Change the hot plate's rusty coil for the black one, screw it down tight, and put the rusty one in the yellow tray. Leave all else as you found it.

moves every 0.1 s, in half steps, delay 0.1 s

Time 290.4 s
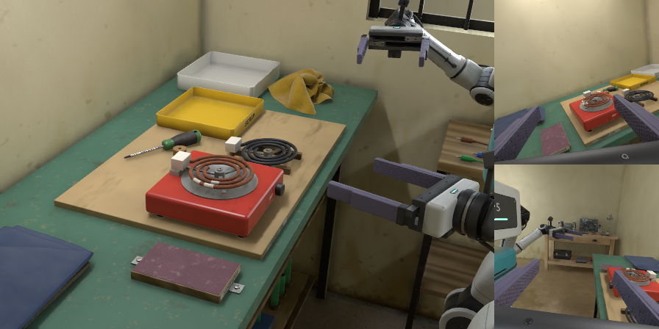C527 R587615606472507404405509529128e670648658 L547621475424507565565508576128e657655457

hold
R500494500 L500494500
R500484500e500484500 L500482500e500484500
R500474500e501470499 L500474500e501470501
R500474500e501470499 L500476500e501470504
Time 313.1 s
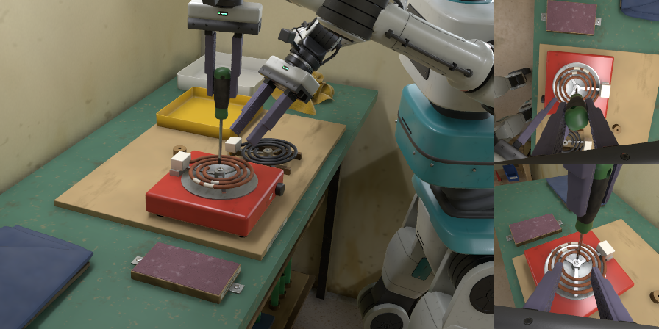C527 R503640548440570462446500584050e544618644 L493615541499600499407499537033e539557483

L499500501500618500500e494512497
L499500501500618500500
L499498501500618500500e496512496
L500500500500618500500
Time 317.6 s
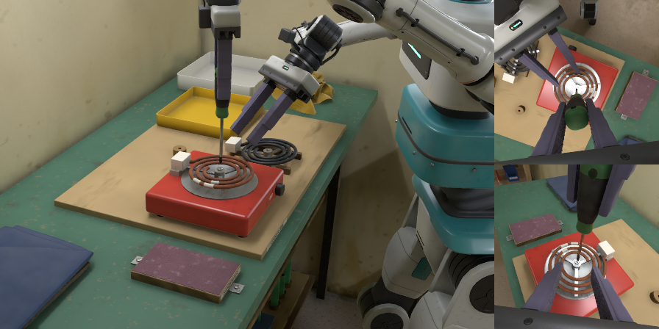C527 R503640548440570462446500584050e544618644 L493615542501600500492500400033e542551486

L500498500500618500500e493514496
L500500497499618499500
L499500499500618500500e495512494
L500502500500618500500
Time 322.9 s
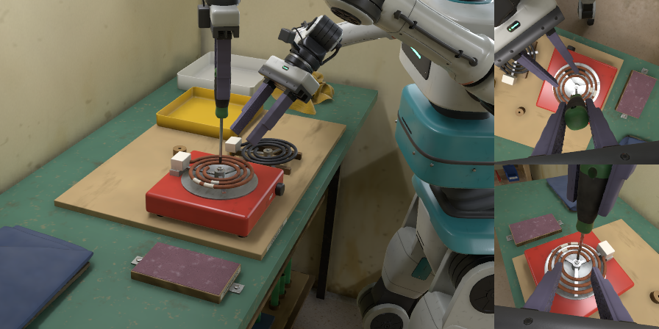C527 R503640548440571462446500584050e544618644 L493614542502600499489499401033e541552486

L499500499500618500500
L500500500499618501500e496512496
L500500500499618501500
L500498500500618500500e496512493
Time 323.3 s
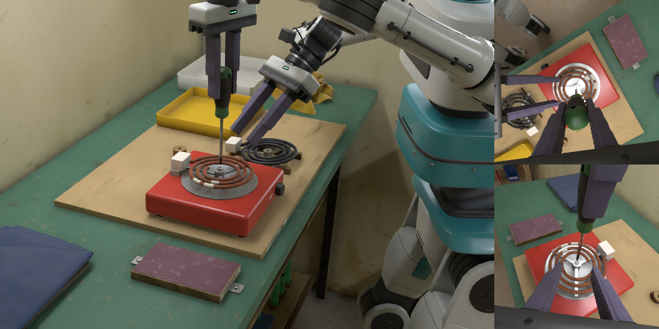C527 R503640548440571462446500584050e544618644 L493614541500600498416499446033e540555485

L500500500500618500500
L500500500500618500500e495512491
L499500499500618500500
L499500501500618500500e496512493
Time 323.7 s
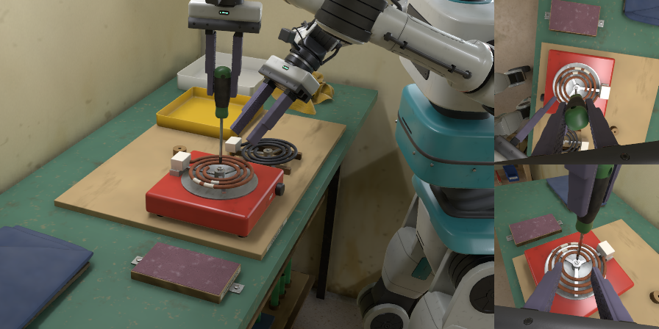C527 R503640548440570462446500584050e544618644 L493614541498600498405499532033e539558483

L499500501500618500500
L500500500500618500500e497512494
L500500500500620500500
L501498501500620500500e496512496
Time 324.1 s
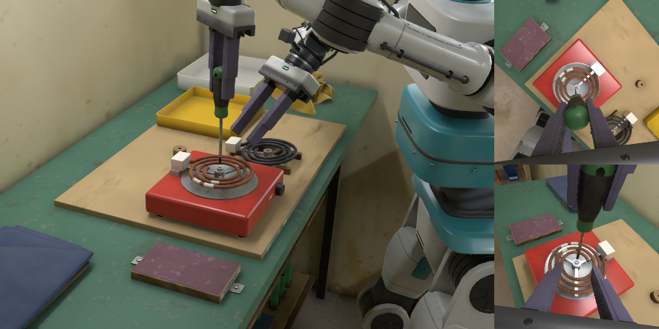C527 R503640548440571462446500584050e544619644 L493614541498600500466499594033e538561482

L500500500500616500500
L500500500500610500500e496510498
L500500500500596500500
L500500500500558500500
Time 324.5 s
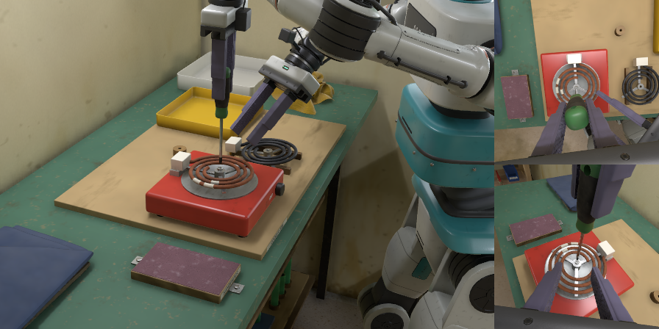C527 R503640548440570462446500584050e544618644 L493614542499600502548499588033e537563481

hold
hold
L501498501500500500500
L500500503
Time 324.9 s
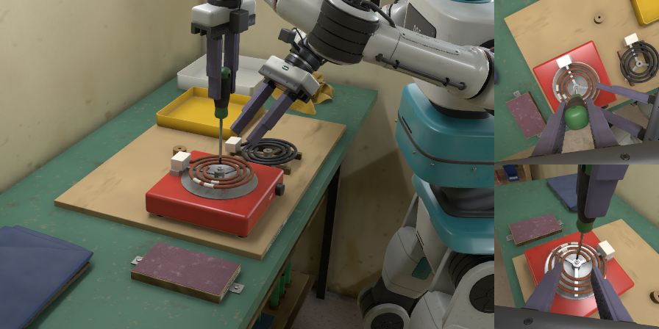C527 R503640548440571462446500584050e544618644 L493614542499600502562499578033e537564481

L499512501500498500500
L500522500501488501500
L500518500501452501500e503500489
L500508500501412499500e504488499
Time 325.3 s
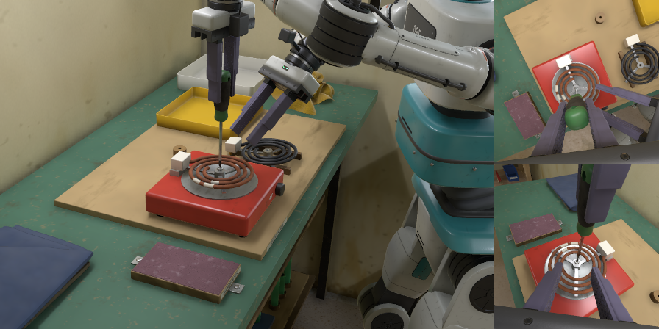C527 R503640548440571462446500584050e544618644 L493617542498600502549499587033e537565480

L500504500500392500500e504488502
L500504500500384500500
L500504500500382500500e504486504
L500504500500382500500
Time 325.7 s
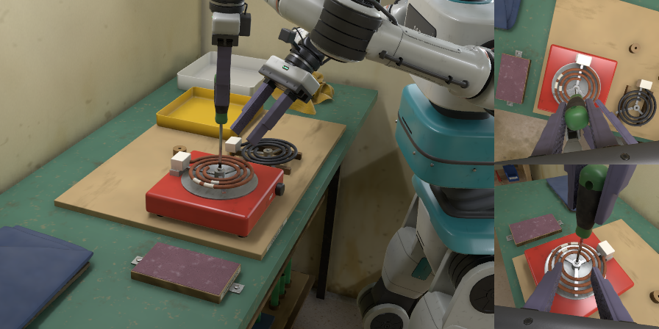C527 R503640548440570462446500584050e544618644 L493617542497600500466499594033e538562481

L500504500500382500500
L500504500500382500500e504488507
L500504500501382499500
L500504500500380500500e504486510
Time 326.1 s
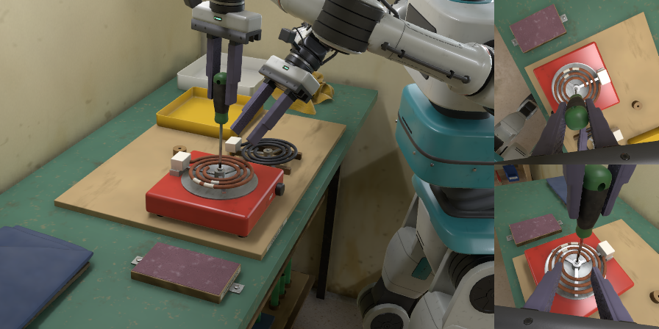C527 R503640548440570462446500584050e544618644 L493617542498600498410498543033e539559483

L500504500500380500500
L500504500500382500500e504488510
L500504500500382500500
L500504500500382500500e505486509
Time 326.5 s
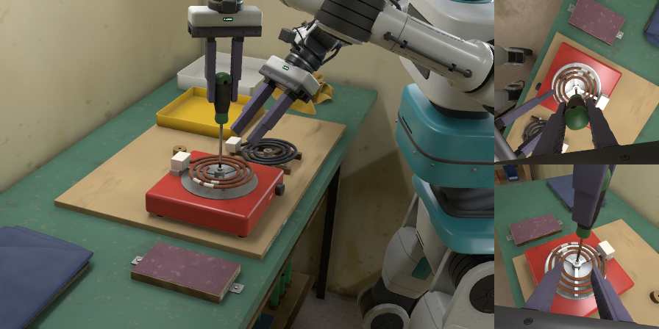C527 R503640548440570462446500584050e544618644 L493617542500600497410499456033e540556485

L500504500500382500500
L500504500500382500500e505486506
L500504500500382500500
L500504500500382500500e507486504
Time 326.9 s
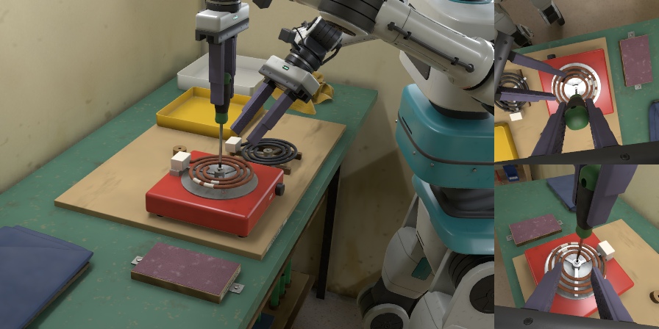C527 R503640548440570462446500584050e544618644 L493617542502600498489499401033e541553486

L500504500500380500500
L500504500500382500500e508482503
L500504500501386499500
L500502500500398500500
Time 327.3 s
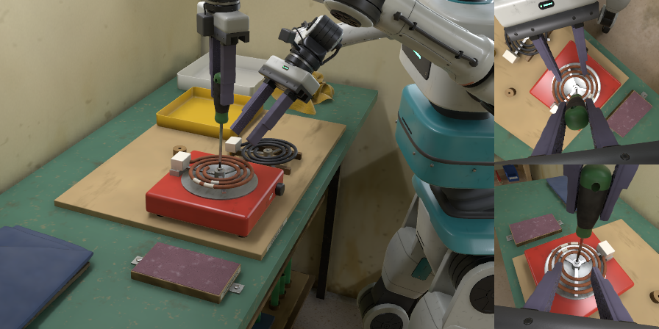C527 R503639548440570462446500584050e544618644 L493617542502600501562499422033e543550486

L501494501500446500500
L500486500500500500500e503492506
L500480500500548500500e500498506
L500484500500584500500e496506504
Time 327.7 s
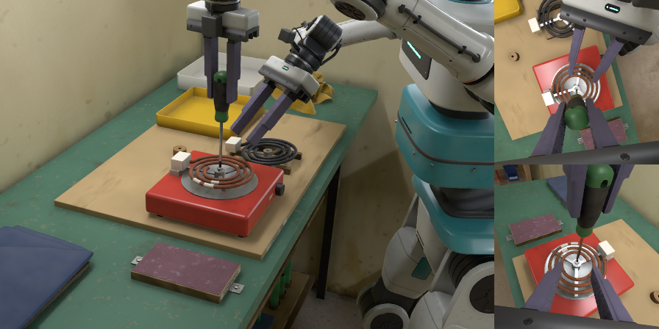C527 R503640548440571462446500584050e544618644 L493615542502600501580499440033e543548487

L500492500499604499500e491516503
L500498500499614499500e491516503
L500502500500618500500
L500500500500618500500
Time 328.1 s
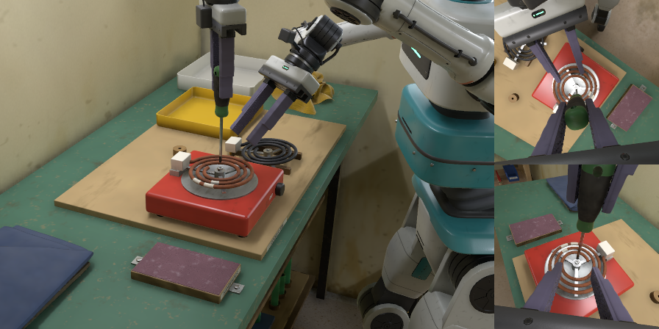C527 R503640548440570462446500584050e544618644 L493614542502600499502499400033e541552487

L501500499500618500500e494512497
L500500500500618500500
L500500500500618500500e496510493
L499500499500618500500
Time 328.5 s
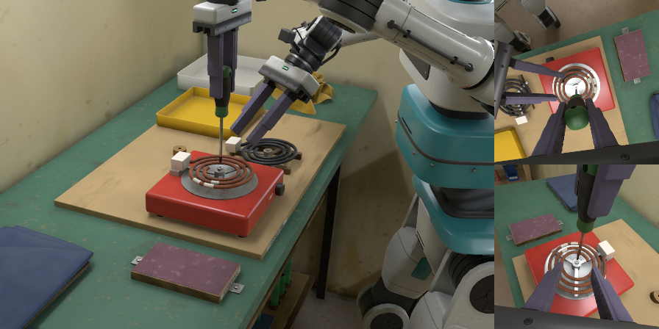C527 R503640548440570462446500584050e544618644 L493614542501600497423499436033e540555486

L499498499500618500500
L500500500500618500500e497510491
L500500500500618500500
L500500500500618500500
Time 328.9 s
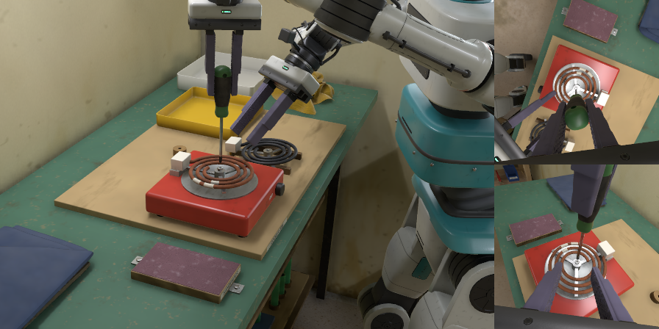C527 R503640548440571462446500584050e544618644 L493614542499600498400499509033e539557484

L497500500501618501500e496512490
L500500500501618501500
L501498501500618500500e496510496
L500500500500618500500
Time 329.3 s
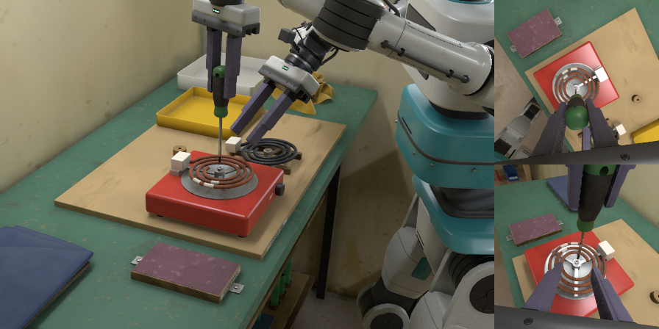C527 R503640548440570462446500584050e544618644 L493614542497600500444498583033e538560482

L499500501500618500500e496512496
L500500500500618500500
L500500500500610500500
L500500500500596500500e499510499
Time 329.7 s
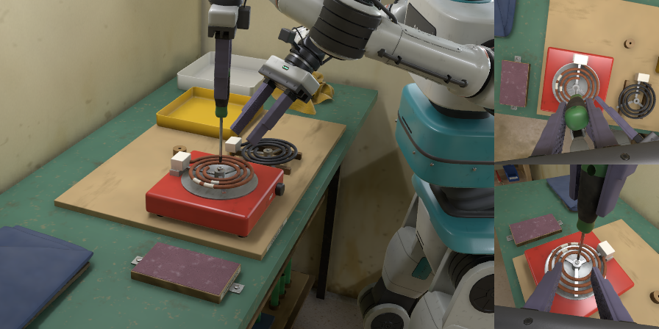C527 R503640548440570462446500584050e544618644 L493614542498600502529499596033e537564481

L500500500500558500500
hold
hold
L501500501500500500500
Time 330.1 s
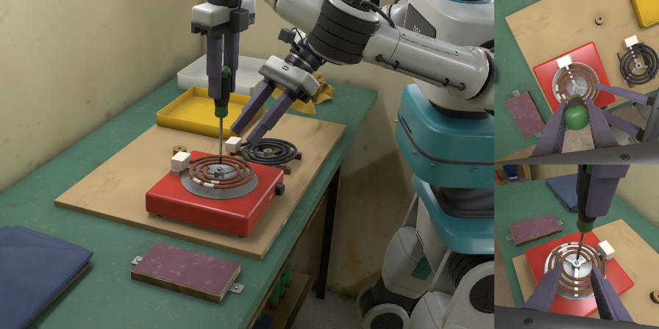C527 R503640548440570462446500584050e544618644 L493614542499600502561499580033e537564481

hold
hold
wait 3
L500512500501504501500
L500522500501498501500
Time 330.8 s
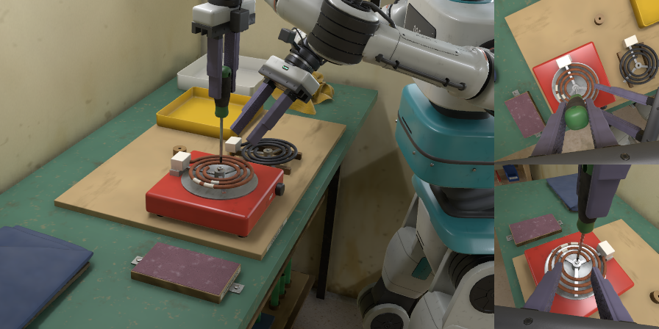C527 R503640548440570462446500584050e544618644 L493615542499600503562499579033e537565481

L499518499500458500500
L499508499500414500500e501490501
L500504500500392500500e504484502
L500504500500386500500
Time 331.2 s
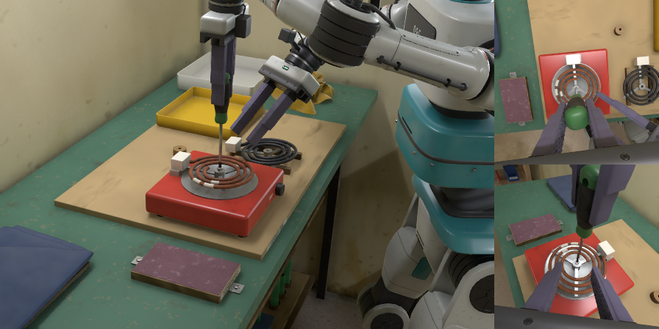C527 R503640548440570462446500584050e544618644 L493617542497600501502499600033e537564480

L500504500500382500500e503488506
L500504500500382500500
L500504500500382500500e504484510
L500504500500380500500
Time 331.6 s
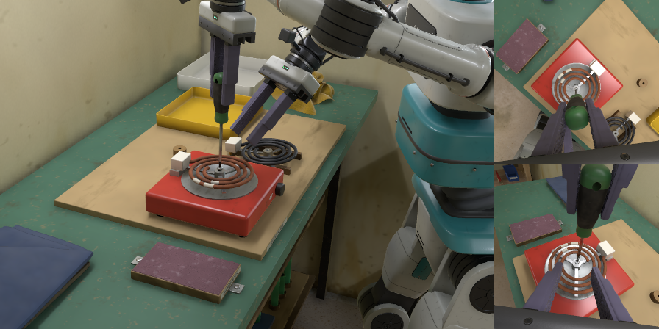C527 R503640548440570462446500584050e544618644 L493617542497600499431499572033e538561482

L500504500500380500500
L500504500500382500500e504488510
L501504499501382499500
L501504499501382499500e503488509
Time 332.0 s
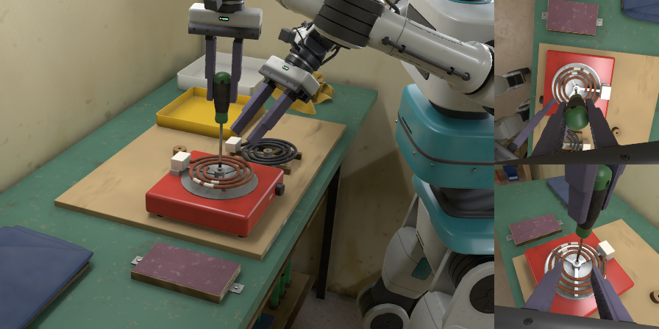C527 R503640548440570462446500584050e544618644 L493617542499600497400498491033e539558484

L500504500500382497500
L501504501499382499500
L501504501499382499500e505486509
L501504501500382500500
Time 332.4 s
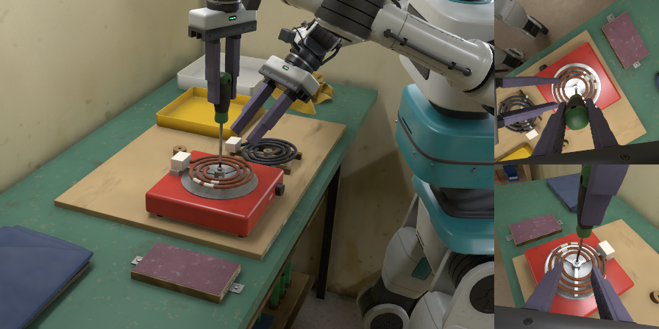C527 R503640548440570462446500584050e544618644 L493617542501600497445499417033e540556486

L501504501500380500500
L500504500501382499500e507486502
L500504500501382499500
L501504501500382500500
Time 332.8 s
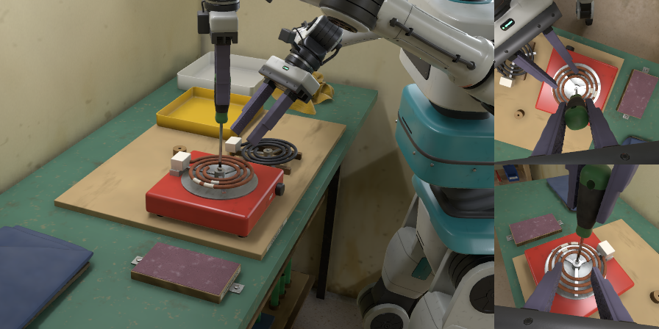C527 R503640548440570462446500584050e544618644 L493617542503600500531499405033e541552486

L501504501500386500500e508482500
L500502500501398499500
L500494500501444499500
L500486500500500500500
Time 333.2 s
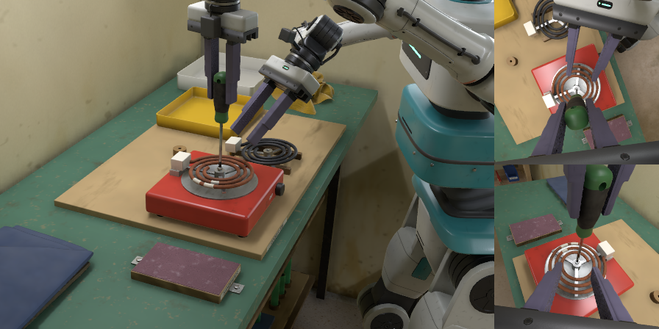C527 R503640548440570462446500584050e544618644 L493617542502600502584499446033e543549486

L500480500500550500500e500500506
L500484500500584500500e496506507
L500492500500604500500e493510504
L500498500500614500500e490514501
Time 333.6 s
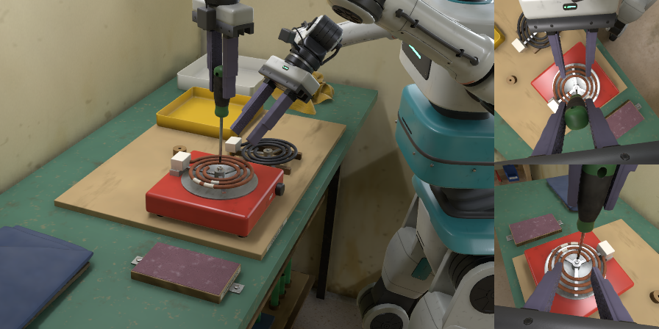C527 R503640548440570462446500584050e544618644 L493614542503600500543499410033e542551486

L501500499500616500500
L501500499500616500500
L500500500499610501500e496510501
L499500499499596501500
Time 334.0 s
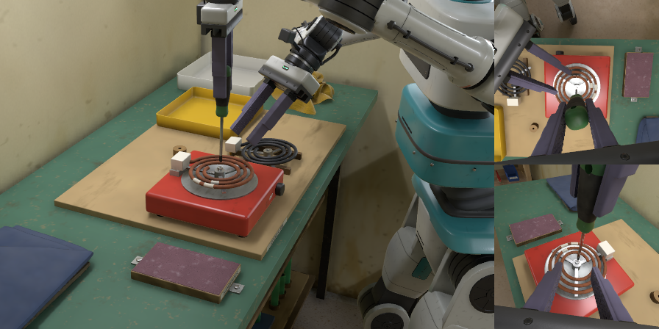C527 R503640548440571462446500584050e544618644 L493614542502600498459499409033e540554486

L500498500500558500500
L500500500
hold
hold
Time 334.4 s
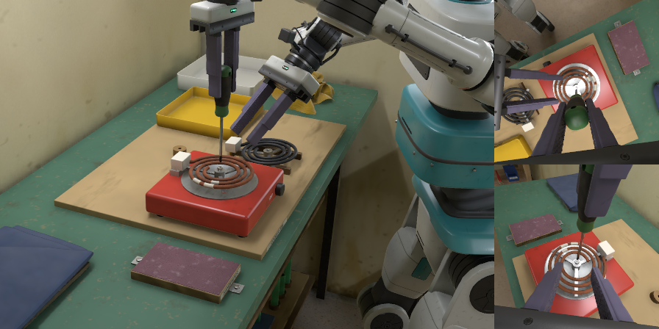C527 R503640548440570462446500584050e544618644 L493614542502600498437499422033e540555486

L500514500499506501500
L500524500
L499520499500476500500
L500508500501440499500e501492504
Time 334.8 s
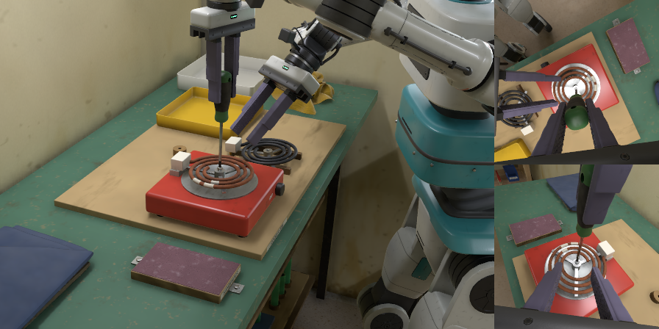C527 R503640548440570462446500584050e544618644 L493617542501600497441499419033e539556485

L500504500500410500500e505486506
L501504501500392500500
L500504503500384500500e506488503
L499504501501380499500
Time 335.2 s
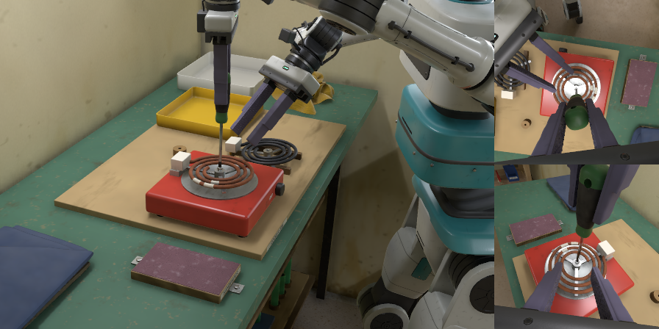C527 R503640548440570462446500584050e544618644 L493617542503600499513499401033e541553486

L499504501501380499500e508484500
L500504503500380500500
L500504503500380500500
L499504501500384500500e511480500
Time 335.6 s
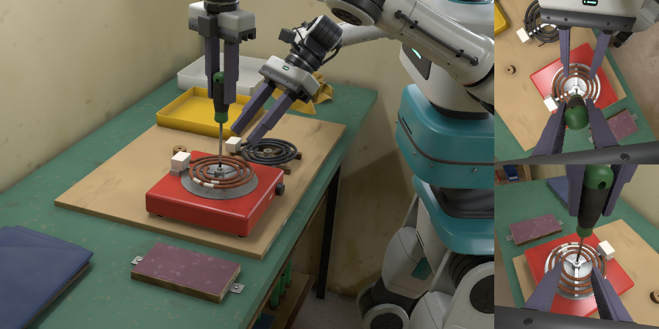C527 R503640548440570462446500584050e544618644 L493617542502600501586499449033e543550486

L499504501501400499500
L499504501500422500500
L500504500500456500500
L500504500500484500500
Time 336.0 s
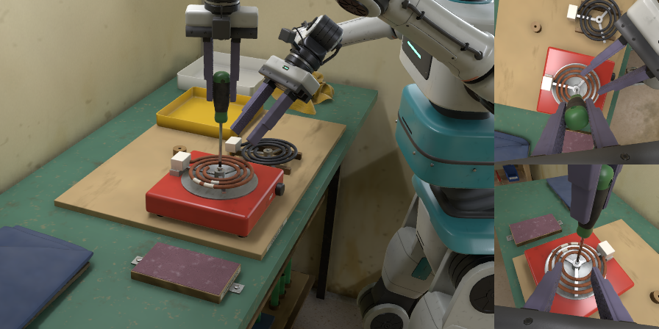C527 R503640548440570462446500584050e544618644 L493617542501600503600499504033e544547486

hold
hold
L500494500500510500500
L500482500500516500500e504492504
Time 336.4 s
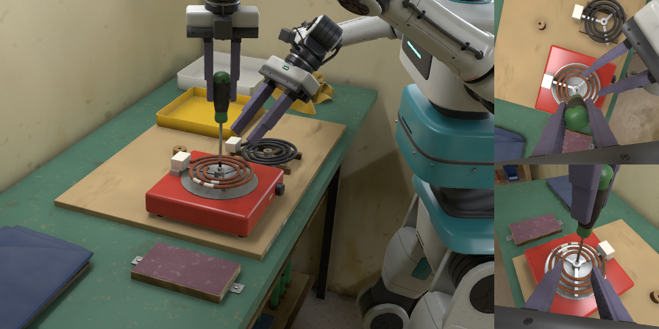C527 R503640548440570462446500584050e544618644 L493617542502600503600498502033e544547486

L499464499501512501500e508484506
R500500500501500499490 L497454491501504504500
R493506496507502490500 L486460461502500514500
R483512491515502478480 L471472425506500527500
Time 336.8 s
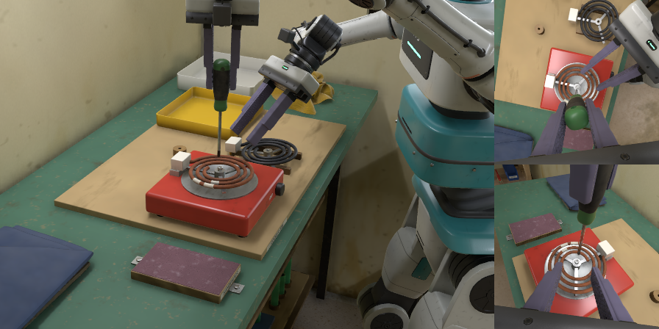C527 R503640548442573464447500585050e543617642 L491609539496600503600504497033e547543483

R474520484524502464500 L462492401510500534500
R468524478530502453488 L460508393510500537500e552496380
R470524479530502450500 L462514401509500533500e552506394
R471522483528502454500 L467512413507500531500e547516410
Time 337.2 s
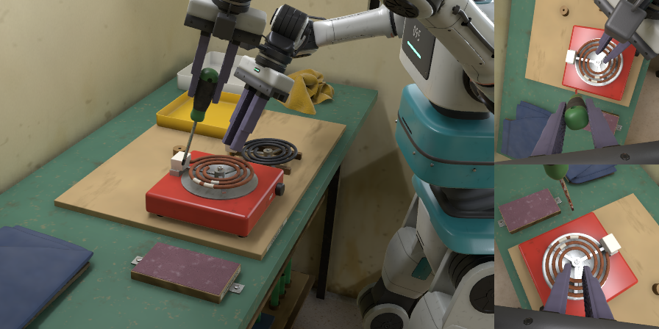C527 R496645544470593481448500585020e535608624 L483609517470595511595530499033e558542458

R478528488522502465500 L474510428505500526500e542518428
R485538492515502475500 L482508446504500519500e530524444
R490540498507502488500 L488502467502500511500e515522464
R494532503503502497480 L495500489
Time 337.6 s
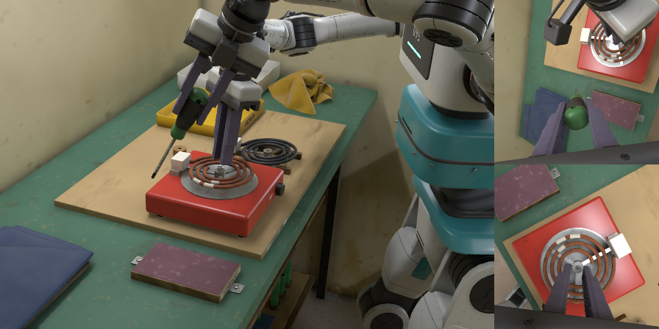C527 R493652541490599494448500586020e533605610 L478611504456589515589545500033e565547445

R499518501
hold
hold
hold
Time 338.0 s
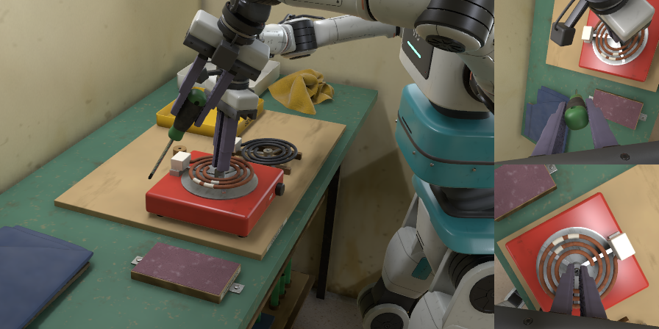C527 R493655542489599494449500586010e533606611 L478611504456589514589545500033e565547445

R500498500 L500500500
R500494500
R500492500
hold
hold
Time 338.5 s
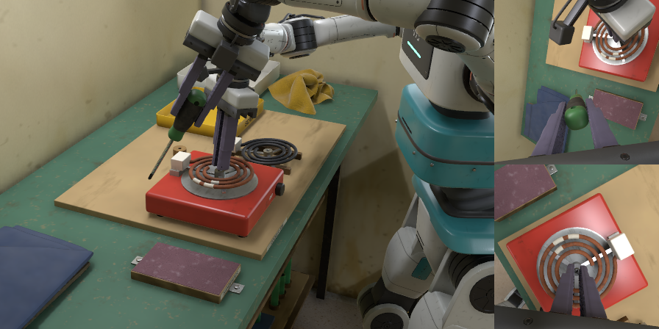C527 R493653542489599494449500586009e533605611 L478611504456589514589545500033e565547445

hold
hold
hold
L499500499
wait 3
R500496500
R500490500
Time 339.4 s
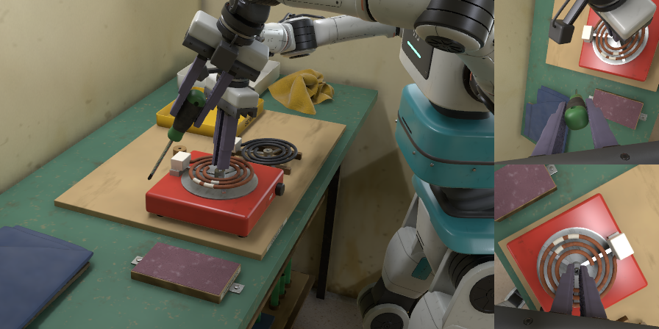C527 R493653542489599494449500586009e533605611 L478611504456589514589545500033e565547445

R500482500
R499476501
R494462511500506500500
R488454528500518500500e492458521
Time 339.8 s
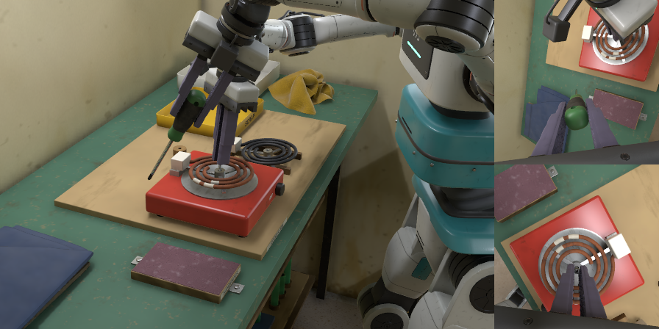C527 R492649542489599494449500586009e533602611 L478611504456589514589545500033e565547445

R474470560500538500500 L500498500
R459492588500556500500
R453510602499562499500
R453514605501564499500
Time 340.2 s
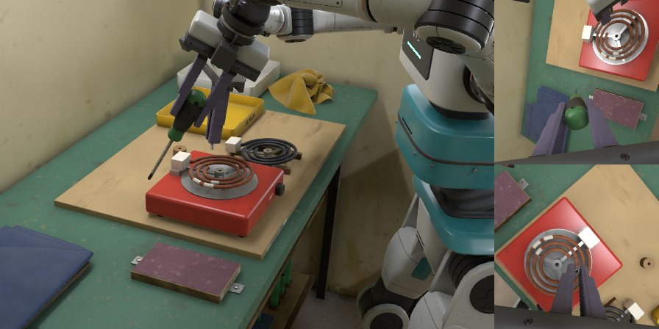C527 R484644560488599498485500599009e532598621 L478611504456589515589545500033e565547445

R454514603503566500500
R454514600501564501500
R454514600500564500500
R456518599500562500500 L500500500
